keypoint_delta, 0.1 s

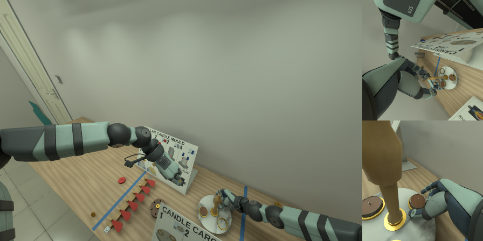R 201 707 339, -57 82 5, 9 1 100, 33, tips 13 8 104, 13 71 105, 5 36 59, -8 34 51. L -28 417 278, 26 93 26, -70 0 71, 33, tips 13 -8 105, 13 -70 105, 5 -36 62, -8 -34 55. Base. Camera 747, 0 51 86, 100 0 0

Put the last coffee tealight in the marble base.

R504491499501502496502502505t500496500i500504500m500500503r500499504 L500500500497500504503500497t500500500i500500500m500500500r500500500 B500500500
